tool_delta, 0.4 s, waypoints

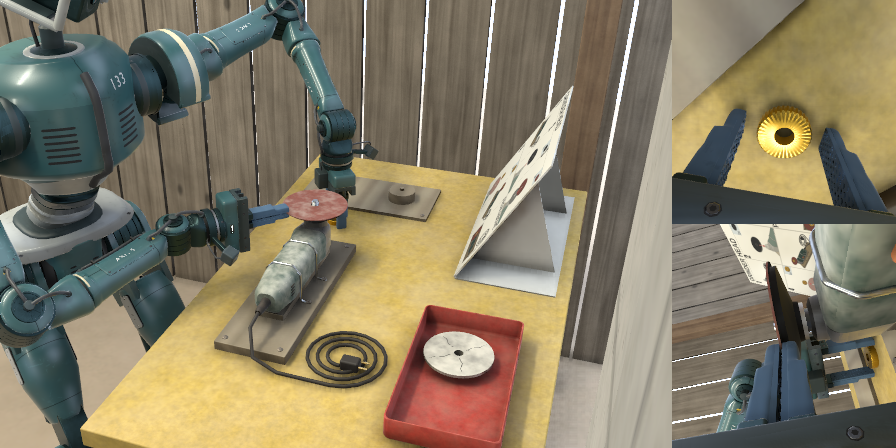R -100 730 1333, 90 0 43, 0 100 0, 0. L 3 844 1523, -1 100 -1, 32 0 -95, 58. Base. Camera 858, 0 49 87, 100 0 0

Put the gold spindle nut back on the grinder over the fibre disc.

R500500500500500500499 L500500499500500500460 B500500500
